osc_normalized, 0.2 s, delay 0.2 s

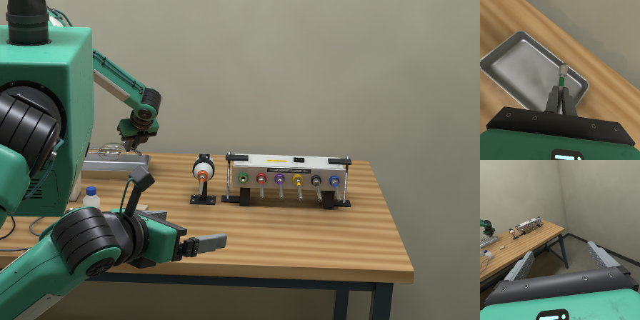R 347 -357 372, 63 74 -25, 76 -65 -1, 110. L 165 856 84, -28 52 -81, 88 48 1, 9. Base. Camera 349 -1461 883, 6 94 -34, 100 -5 4

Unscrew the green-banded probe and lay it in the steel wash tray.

[0.000, 0.000, 0.000, 0.000, 0.000, 0.000, -1.00, -0.007, 0.027, -0.129, 0.002, 0.013, -0.012, 1.00, 0.000, 0.000, 0.000]
